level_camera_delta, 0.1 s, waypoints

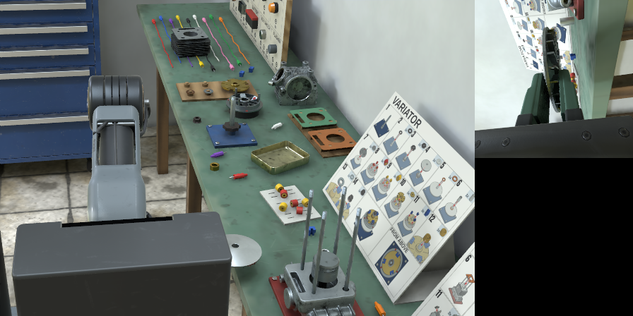R 4 891 1152, 97 1 24, 0 100 -1, 16. Base. Camera 946, 3 50 87, 100 -6 0

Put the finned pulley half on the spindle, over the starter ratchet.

R500500501500500501485 B513500501
